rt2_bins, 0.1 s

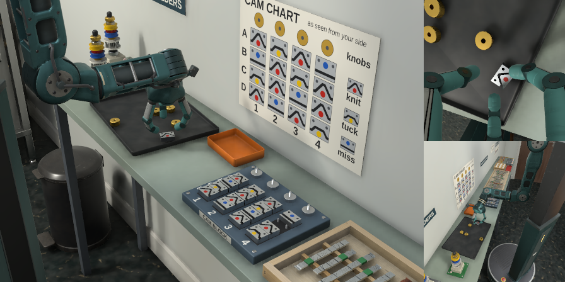R 248 284 48, -8 25 -97, 29 -92 -26, 46, tips 0 -31 152, 27 16 152, -27 16 152. Base. Camera 462 -976 729, -7 86 -50, 100 7 -1

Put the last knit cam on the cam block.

0 128 128 128 128 128 130 175 128 128 128 128 128 128 128 128 128 128 128 128
